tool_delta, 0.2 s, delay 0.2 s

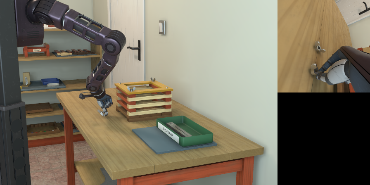R -166 524 1816, 31 95 -3, 8 0 100, 0, tips 13 34 105, 14 46 106, 5 37 57, -8 33 51, -18 33 46. Base. Camera 544, 0 23 97, 100 1 0

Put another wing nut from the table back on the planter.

R493500479t501507498i501493498m500500499r500501499l500501500 B500500500
